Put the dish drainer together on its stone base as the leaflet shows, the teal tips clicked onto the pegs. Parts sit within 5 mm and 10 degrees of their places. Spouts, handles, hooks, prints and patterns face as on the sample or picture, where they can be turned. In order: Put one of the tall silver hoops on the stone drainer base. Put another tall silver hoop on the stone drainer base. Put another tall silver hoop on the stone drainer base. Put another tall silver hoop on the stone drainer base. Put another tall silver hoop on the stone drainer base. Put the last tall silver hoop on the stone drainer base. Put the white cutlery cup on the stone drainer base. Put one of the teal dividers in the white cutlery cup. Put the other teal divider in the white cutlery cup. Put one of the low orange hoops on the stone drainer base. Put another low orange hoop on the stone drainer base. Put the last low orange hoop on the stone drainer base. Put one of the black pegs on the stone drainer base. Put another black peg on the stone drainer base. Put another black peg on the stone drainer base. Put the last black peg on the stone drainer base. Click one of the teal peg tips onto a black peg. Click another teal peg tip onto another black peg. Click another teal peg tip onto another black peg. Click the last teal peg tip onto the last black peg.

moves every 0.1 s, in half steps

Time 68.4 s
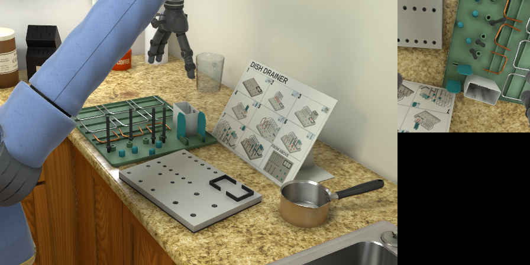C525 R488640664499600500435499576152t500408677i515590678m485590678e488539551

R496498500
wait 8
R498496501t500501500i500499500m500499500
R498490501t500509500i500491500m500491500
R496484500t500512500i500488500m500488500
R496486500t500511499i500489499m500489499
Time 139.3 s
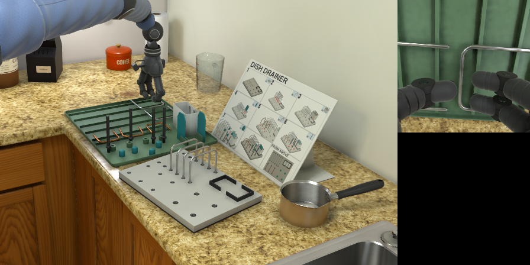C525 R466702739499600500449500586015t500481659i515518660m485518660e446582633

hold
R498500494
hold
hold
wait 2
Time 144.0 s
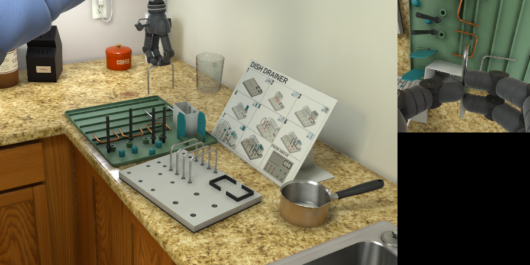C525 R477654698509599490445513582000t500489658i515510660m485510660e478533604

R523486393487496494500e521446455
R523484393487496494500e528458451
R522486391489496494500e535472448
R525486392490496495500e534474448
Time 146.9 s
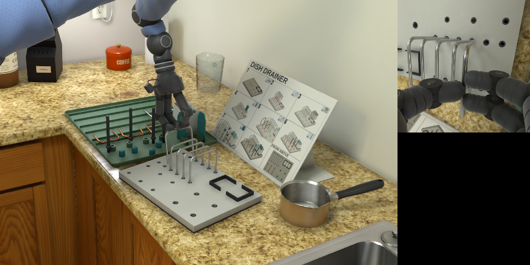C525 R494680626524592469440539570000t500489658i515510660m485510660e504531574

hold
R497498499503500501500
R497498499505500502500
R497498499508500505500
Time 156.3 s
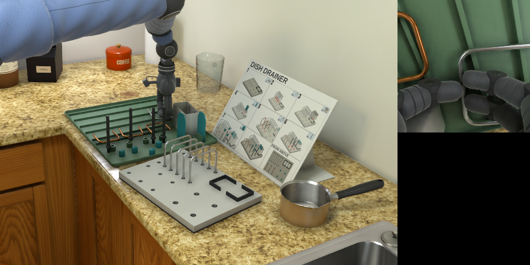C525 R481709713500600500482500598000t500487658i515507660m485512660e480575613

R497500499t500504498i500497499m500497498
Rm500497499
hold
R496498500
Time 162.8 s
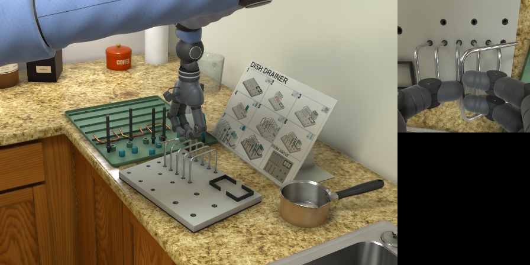C525 R501679615500600501442500581000t500487659i515507659m485510659e527545521

R497504499
hold
hold
hold
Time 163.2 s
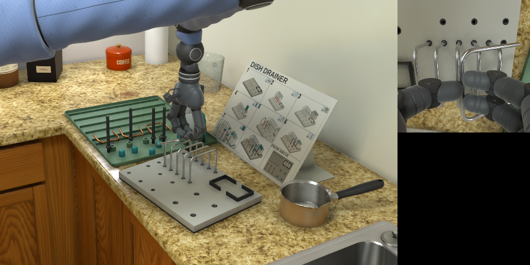C525 R501680615500600501441499581000t500487659i515507659m485510659e527546521

R498496501t500502498i500498499
R500494500
R500494500501502497500
R499494498i500498500
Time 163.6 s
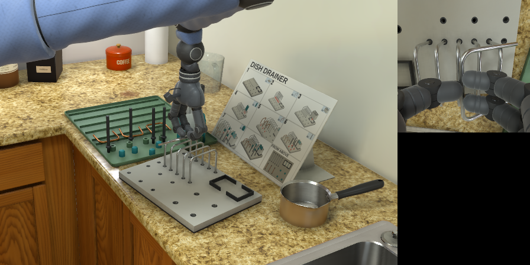C525 R502679615501600502442499582000t500487659i515508659m485510659e527546520

R499496498501502497500
R499496498500504500500t500502499
R499498498
hold
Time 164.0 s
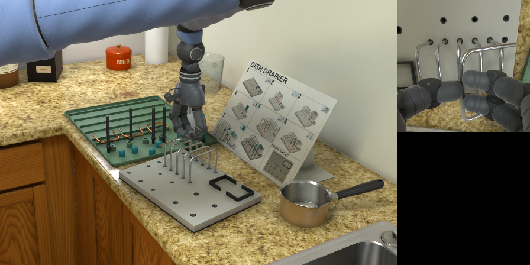C525 R502679615501600502444499583000t500487659i515507660m485510659e527546520

R498498501
hold
hold
R496498500501500497500
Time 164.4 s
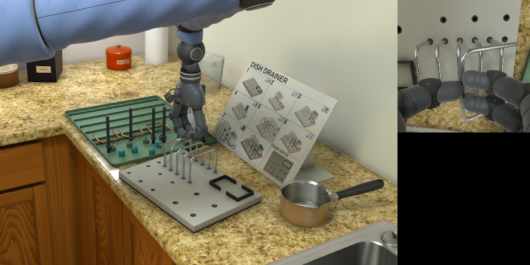C525 R502679615501600502444499583000t500487659i515507660m485510659e527546520

hold
R497498499500500500500
R497496499
hold
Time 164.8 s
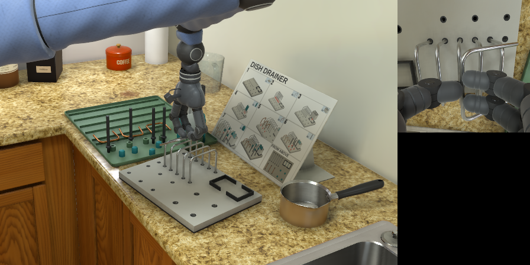C525 R502679615501600502444499583000t500487659i515507660m485510659e528546520

hold
R496500500
R496506500
R496514500501500497500
R496518500e507534497
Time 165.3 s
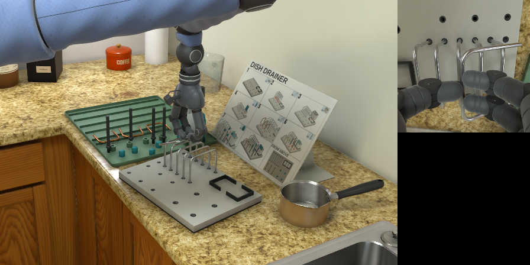C525 R502681615502600502444499583000t500487659i515507660m485510659e528547520

R496524500e512548491
R497528499502498499500
R496530500503498497500
R494530500
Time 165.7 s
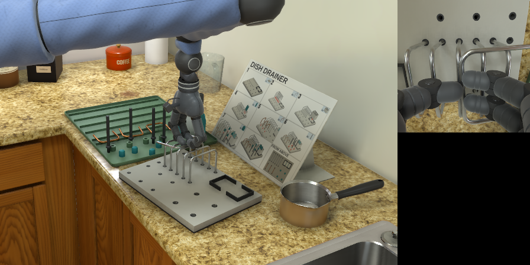C525 R502686615503600503443499582000t500488657i515507659m485511660e529554520

R493538498501500497500
R497542497502500499500
R498546494
R498548494
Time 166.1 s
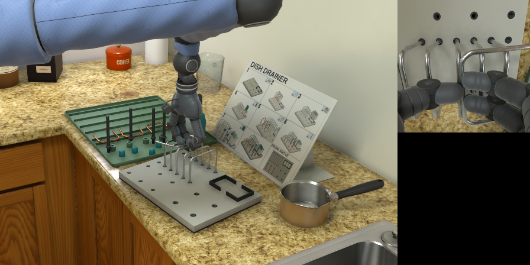C525 R502687616503600505443498582000t500487654i515507656m485511658e529555520

hold
R498548494499500496500
hold
hold
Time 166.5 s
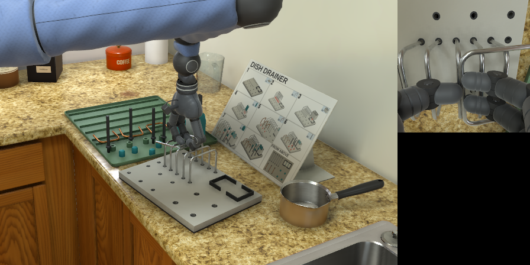C525 R501687616503600505443497582000t500487654i515507656m485511658e529555520

R499550492
R499556492
R501564491497502499500
R501500502500500500500
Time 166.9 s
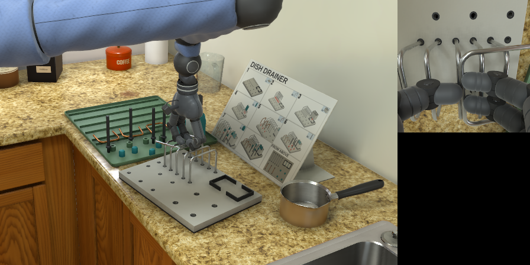C525 R502687616502600506443497582000t500487654i515508656m485511658e530556519

hold
hold
hold
hold
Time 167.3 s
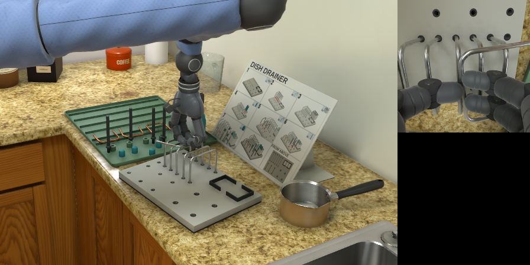C525 R502686617503600506443497582000t500488656i515507659m485512660e530556518

R492498495
R492488495
R494480496t500502500i500498499e499486492
R495472498m500498499e498484494
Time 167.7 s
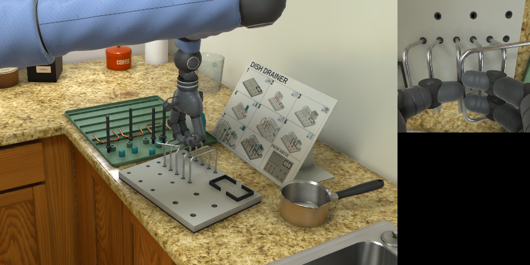C525 R502684616503600506443497582000t500488658i515507660m485512660e529554518

R496468500
R495472498
R495476498
R496478500
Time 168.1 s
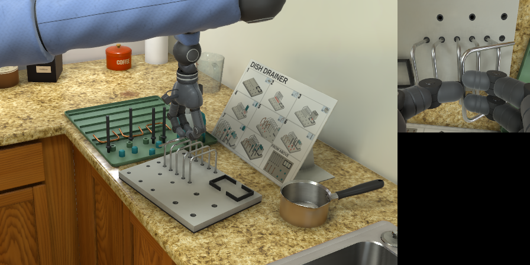C525 R501679616503600506443497582000t500488658i515508660m485511660e529551516

R496484500
hold
hold
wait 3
R498498501t500503498m500499500
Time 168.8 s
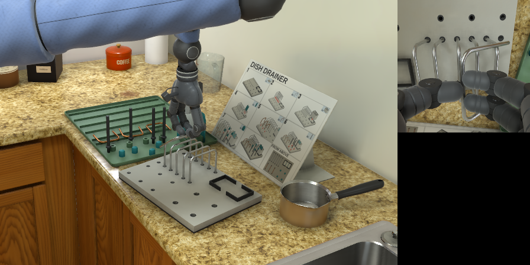C525 R501678616503600506443497582000t500488658i515508660m485511660e529551516

hold
R497498499
hold
hold
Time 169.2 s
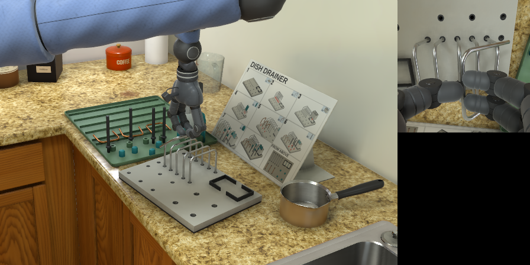C525 R501678616503600506443497582000t500488658i515508660m485511660e529551516

R488496509498498501500
R480496521496496501500
R472496532494494502500
R467496536495492504500e492494550
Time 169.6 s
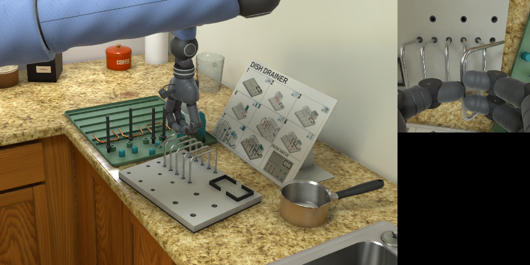C525 R497677621501600503440499580000t500488658i515508660m485511660e528550522

R465496537495492504500
R464496535497492503500
R467500532
R470506529498498501500
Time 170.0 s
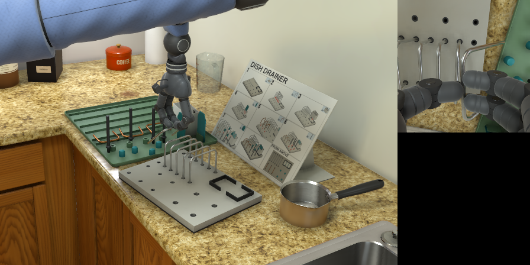C525 R491678628499600501436499577000t500488658i515508660m485511660e526549533

R477506524
R481504518
R488500509
hold
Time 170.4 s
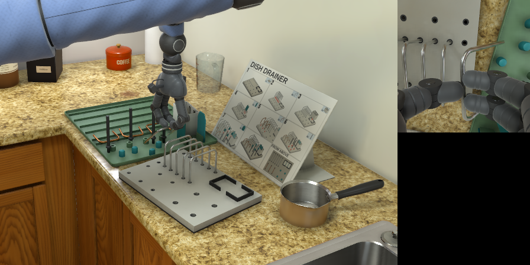C525 R488679631499600500436500577000t500488658i515508660m485511660e525550539

hold
hold
R497498499497500499500
R499498498496500495500e491490521
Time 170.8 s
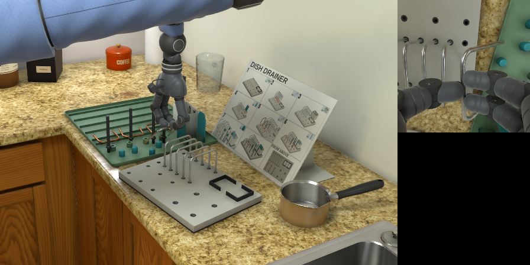C525 R488679631500600499436501577000t500488658i515508660m485511660e525550539

R499500498492500490500e485486538
R500500496488502485500
R500502494482504481500
R502502493481504478500e459472589
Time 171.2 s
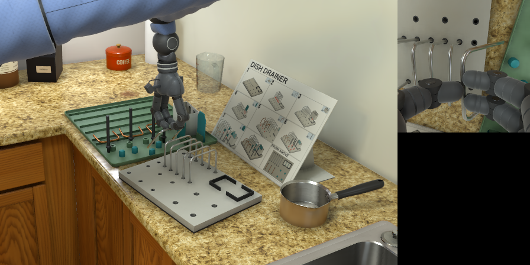C525 R489680630509599491438512577000t500488658i515508660m485511660e521546549

R502502493477504475500e442452606
R502502493477504473500e432450612
R503502492477504475500e429460609
R503502492480504476500
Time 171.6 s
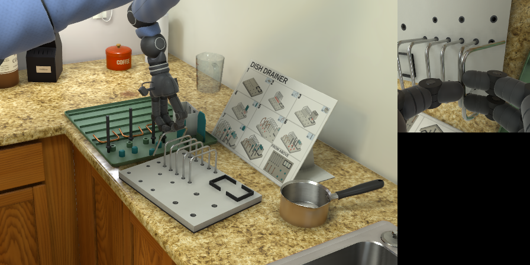C525 R491681628525593475444535575000t500488658i515508660m485511660e507536571

R502500493483504479500e445492579
R502502493487504484500e449494567
R500500496491502488500e457490551
R499498496493500492500e468492538
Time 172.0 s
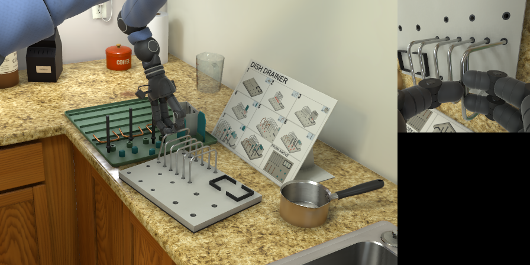C525 R492682626536586465451550572000t500488658i515508660m485511660e497533585

hold
hold
hold
R497500499
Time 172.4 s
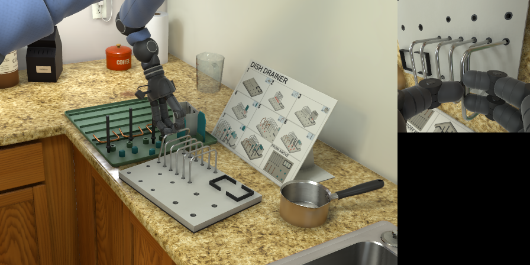C525 R492682626537586464452551571000t500488658i515508660m485511660e495533587

R496504500500502500500
R496504500
R496504501
R496504501
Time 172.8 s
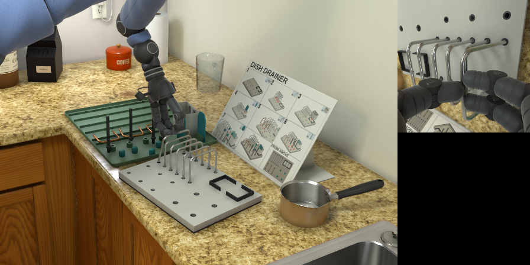C525 R492684627536586463452551572000t500488658i515508660m485511660e495534588

R496504500
R496500500
R493498503
R488496509
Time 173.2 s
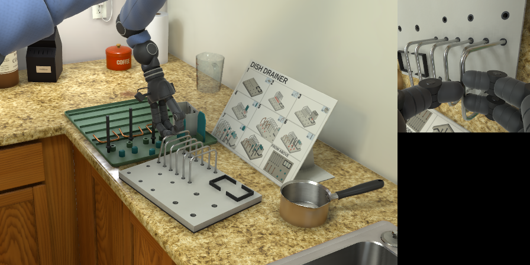C525 R492684627536586463452551572000t500488658i515508660m485511660e495534588

R482496515
R479496519
R481496518e486504518
R487498511t500502499i500498500m500501500
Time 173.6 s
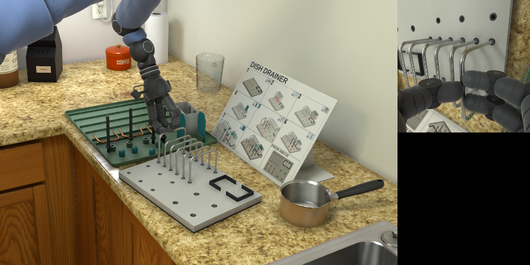C525 R488684631536586463452551571000t500488658i515508660m485511660e492535591

hold
hold
Ri500499500m500498499
Rt500503498i500498500
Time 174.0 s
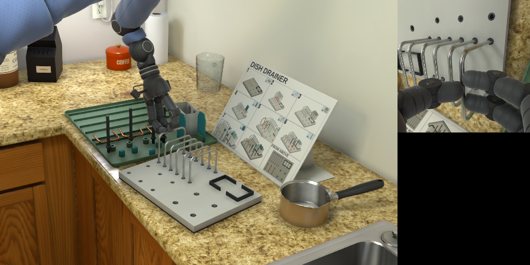C525 R488684631536586463452551572000t500488658i515508660m485511660e492535592

R497498499506500504500t500505497i500497499m500496498
R497500499513500510500t500506496i500496498m500496498
R499502496518500514500t500507496
R500504494522500519500i500496498
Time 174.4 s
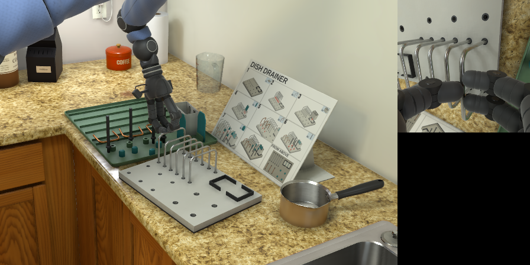C525 R488684631531590470449542575000t500488658i515508660m485510660e498534584

R499506496523500521500
R497508497522502519500i500495498e566526410
R496512500518502514500e557540426
R497516499513500510500e544546447
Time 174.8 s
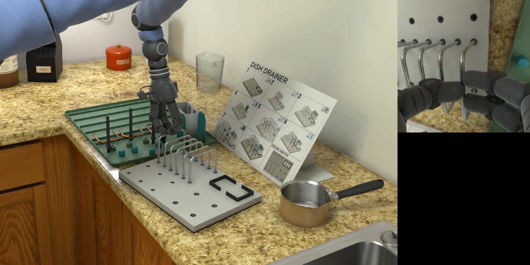C525 R488685631519597484446524581000t500488658i515508660m485511660e510537567

R496520500507500506500e530540467
R497518499506500504500e516524481
Re510512487
hold
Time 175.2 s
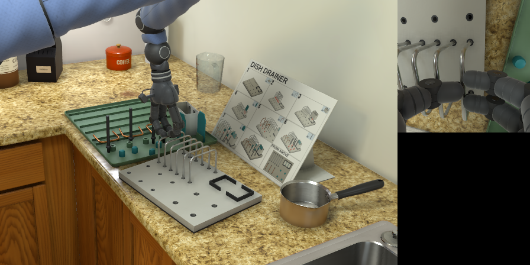C525 R488688631516598489445518582000t500488657i515508660m485510660e514541562

hold
Rt500503498i500497499m500498499
Rt500500501i500499500m500499500
R497504497t500499500i500501500m500502500
R497502497t500497500i500503500m500504500
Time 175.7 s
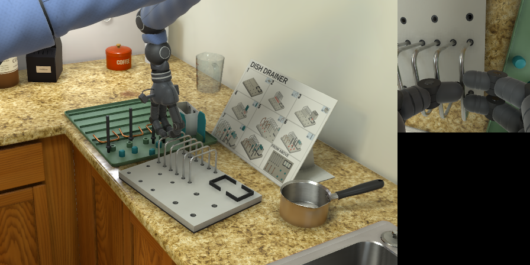C525 R488688631515598489445518582000t500487657i515508660m485511660e514541562

R497492497t500496500i500505500m500505500
R497476499t500493501i500510500m500506500
R496458500t500496501i500508500
R495454498t500498501
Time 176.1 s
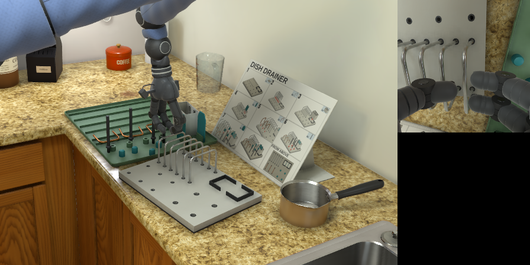C525 R488683631515598489445518582014t500481658i515517660m485517660e514539560

R496462500
R497476499
R498488501
R498494501
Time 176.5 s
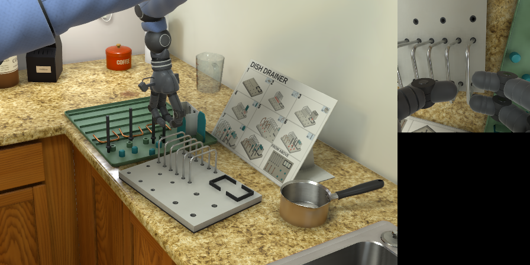C525 R488679631515598489445518582015t500481658i515518660m485518660e514536558

hold
hold
Rt500497503i500502503m500503503
Rt500482515i500517514m500518514
Rt500457522i500544521m500544521
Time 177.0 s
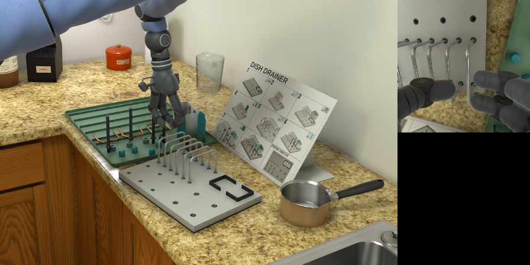C525 R488678631515598488445518582026t500475664i515523665m485523665e514536558

Rt500440515i500558515m500558515
Rt500450503i500551503m500551503
Rt500469496
Ri500513497m500513497
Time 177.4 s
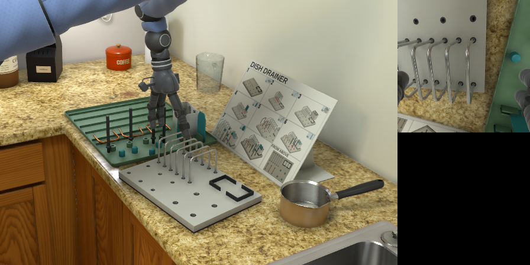C525 R488679631515598488445518582151t500412678i515586679m485586679e514536559

Rt500496498
hold
R497492499
R497484499
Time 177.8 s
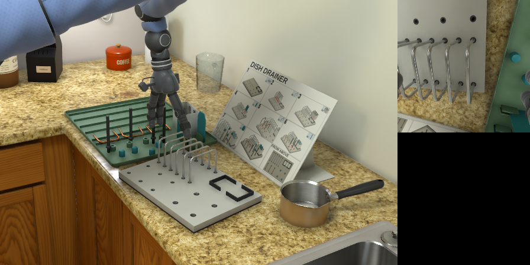C525 R488678631515598488445518582152t500409677i515590678m485590678e514536558

R496476501500498500500
R496468506500496500500e496482495
R498462511500492500500t500509500i500492500m500492500e493478498
R499460520499488503500t500512500i500488500m500488500e492478501
